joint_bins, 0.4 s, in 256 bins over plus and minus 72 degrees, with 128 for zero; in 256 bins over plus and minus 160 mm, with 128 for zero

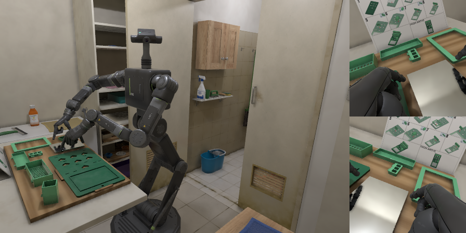R joints 51 78 -80 110 56 -25 56, 423 -308 915, 1 39 -92, 100 -1 0, 71, tips 15 -12 123, 15 106 124, 6 43 75, -10 40 66, -21 39 59. L joints 31 0 -57 97 4 -76 69, 424 -139 916, -1 -39 -92, -100 2 0, 72, tips 15 12 123, 16 -106 124, 6 -44 74, -10 -40 66, -22 -39 59. Torso joints 389. Base. Camera 820 1147 1426, -66 -70 -26, -73 68 3

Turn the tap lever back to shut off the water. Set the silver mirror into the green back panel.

128 127 128 128 127 128 129 189 128 128 128 128 128 128 128 128 128 128 128 128 128 128 128 128 128 128 128 128 128 128 190 128 128 128 128 128 128 128 128 128 128 128 128 128 128 128 128 128 128 128
